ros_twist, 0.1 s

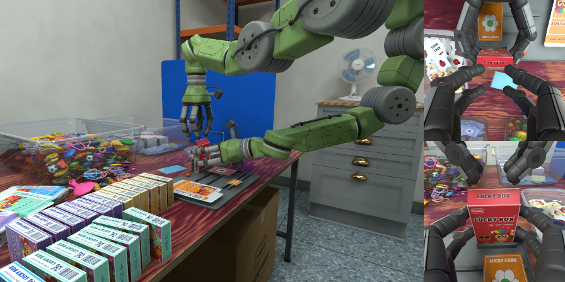R 547 -46 58, 97 -1 -26, -1 -100 0, 59, tips 18 -37 146, 18 38 146, -18 38 146, -18 -37 146. L 570 -47 129, -1 0 -100, 1 100 0, 27, tips 18 22 147, 18 -22 147, -18 -22 147, -18 22 147. Base. Camera 98 622 269, 52 -83 -20, -85 -53 1

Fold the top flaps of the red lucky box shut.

right_twist: {linear: {x: 0.000, y: 0.000, z: 0.000}, angular: {x: 0.00, y: 0.00, z: 0.00}}
right_gripper: {position: 0.044}
right_thumb: {thumb_x: 0.000, thumb_y: 0.000, thumb_z: 0.000}
right_index: {index_x: 0.000, index_y: 0.000, index_z: 0.000}
right_middle: {middle_x: 0.000, middle_y: 0.000, middle_z: 0.000}
right_ring: {ring_x: 0.000, ring_y: 0.000, ring_z: 0.000}
left_twist: {linear: {x: 0.056, y: 0.002, z: -0.018}, angular: {x: 0.00, y: 0.00, z: 0.00}}
left_gripper: {position: 0.027}
left_thumb: {thumb_x: 0.000, thumb_y: 0.000, thumb_z: 0.000}
left_index: {index_x: 0.000, index_y: 0.000, index_z: 0.000}
left_middle: {middle_x: 0.000, middle_y: 0.000, middle_z: 0.000}
left_ring: {ring_x: 0.000, ring_y: 0.000, ring_z: 0.000}
cmd_vel: {linear: {x: 0.000, y: 0.000}, angular: {z: 0.00}}
